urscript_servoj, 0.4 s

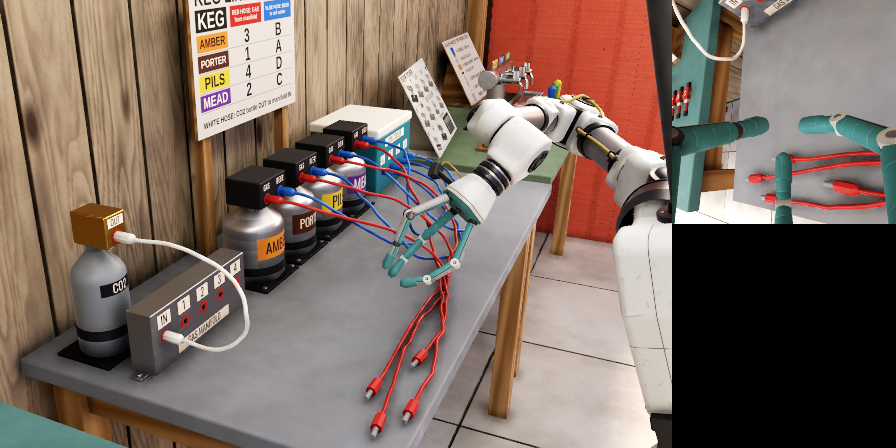R joints 114 56 -78 139 -101 56 37, 474 31 149, 45 63 -63, -36 -52 -78, 31, tips 0 -22 199, 19 11 199, -19 11 199. Torso joints 157. Base. Camera 35 956 643, 48 -80 -37, -86 -52 0
servoj([1.9952, 0.9799, -1.3670, 2.4347, -1.7641, 0.9701, 0.6532])
rq_move(210)
set_thumb([0.000, -0.022, 0.199])
set_index([0.019, 0.011, 0.199])
set_middle([-0.019, 0.011, 0.199])
set_torso([0.157])
set_base([0.000, 0.000, 0.0000])

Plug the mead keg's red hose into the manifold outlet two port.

servoj([1.9294, 0.8466, -1.4506, 2.4335, -1.6581, 0.9068, 0.3810])
rq_move(211)
set_middle([-0.020, 0.011, 0.200])
set_base([0.000, 0.000, -0.0002])
